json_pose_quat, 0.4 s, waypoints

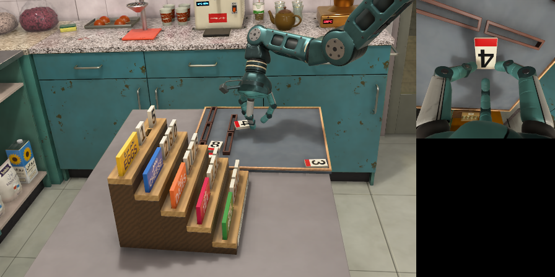R 520 -150 48, 2 -10 -99, -3 -99 10, 36, tips 0 -27 153, 25 14 152, -20 11 150. Base. Camera 179 1066 644, 34 -82 -46, -93 -35 -6
{"arm": {"position": [0.520, -0.150, 0.048], "rotation": [0.052, 0.998, -0.014, 0.012], "gripper": 0.036, "thumb": [0.000, -0.027, 0.153], "index": [0.025, 0.014, 0.152], "middle": [-0.020, 0.011, 0.150]}, "base": [0.000, 0.000, 0.000]}

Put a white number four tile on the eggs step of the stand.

{"arm": {"position": [0.516, -0.107, 0.053], "rotation": [0.149, 0.929, 0.313, 0.128], "gripper": 0.021, "thumb": [0.000, -0.023, 0.151], "index": [0.020, 0.011, 0.151], "middle": [-0.019, 0.012, 0.150]}}
